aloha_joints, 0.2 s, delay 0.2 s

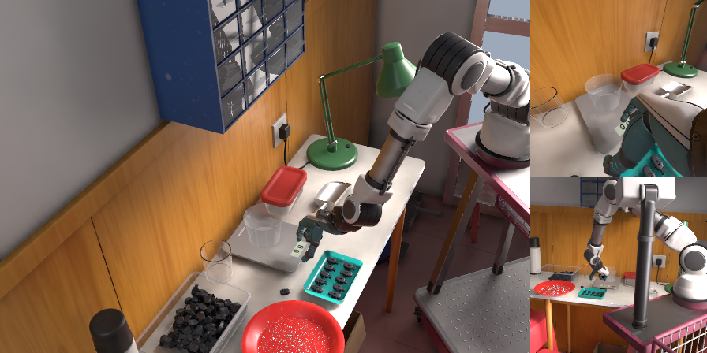R joints -26 52 -11 106 107 -33 15, 900 -38 73, 55 6 -84, -9 -99 -13, 41, tips 16 6 122, 16 79 112, 7 43 74, -10 40 66. Camera 1240 972 1154, -20 -76 -62, -95 29 -6
[-0.462, 0.900, -0.197, 1.849, 1.871, -0.579, 0.258, 0.43, 0.016, 0.006, 0.122, 0.016, 0.079, 0.112, 0.007, 0.043, 0.074, -0.010, 0.040, 0.066]

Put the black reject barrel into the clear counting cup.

[-0.477, 1.035, -0.103, 1.595, 1.960, -0.771, -0.019, 0.19, 0.017, 0.025, 0.106, 0.017, 0.069, 0.107, 0.007, 0.043, 0.073, -0.010, 0.040, 0.066]
